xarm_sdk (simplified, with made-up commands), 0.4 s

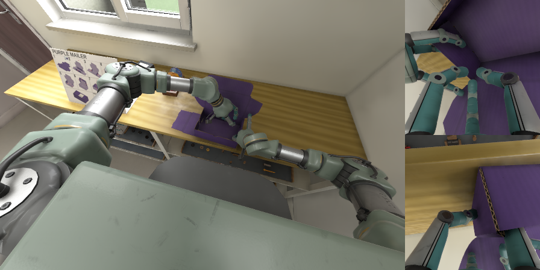R 494 -88 40, 61 11 -79, 40 81 42, 77, tips 0 3 140, 19 14 151, -99 54 127. L 532 -22 105, 11 -56 -82, 18 83 -54, 17, tips 0 16 146, 15 -8 147, -14 -8 146. Base. Head 15 59. Camera 92 17 659, 49 13 -86, 26 -97 0
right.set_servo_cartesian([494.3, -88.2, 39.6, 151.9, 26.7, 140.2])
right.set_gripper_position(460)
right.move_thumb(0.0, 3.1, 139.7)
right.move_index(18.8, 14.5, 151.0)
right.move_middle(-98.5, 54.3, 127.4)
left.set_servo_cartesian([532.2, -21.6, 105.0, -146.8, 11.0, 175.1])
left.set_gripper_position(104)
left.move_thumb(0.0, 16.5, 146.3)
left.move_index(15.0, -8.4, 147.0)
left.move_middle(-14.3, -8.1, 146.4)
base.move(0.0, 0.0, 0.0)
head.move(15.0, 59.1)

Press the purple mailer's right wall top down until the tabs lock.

right.set_servo_cartesian([493.9, -88.3, 39.5, 152.0, 26.9, 140.4])
right.set_gripper_position(377)
right.move_thumb(0.0, 13.6, 132.5)
right.move_index(5.5, 3.2, 144.9)
right.move_middle(-97.4, 62.4, 124.0)
left.set_servo_cartesian([535.7, -37.3, 116.8, -136.6, 8.7, 181.6])
left.set_gripper_position(49)
left.move_thumb(0.0, 13.0, 145.7)
left.move_index(10.6, -6.3, 145.0)
left.move_middle(-10.4, -6.1, 145.3)
base.move(0.0, 0.1, 0.0)
head.move(14.9, 59.1)
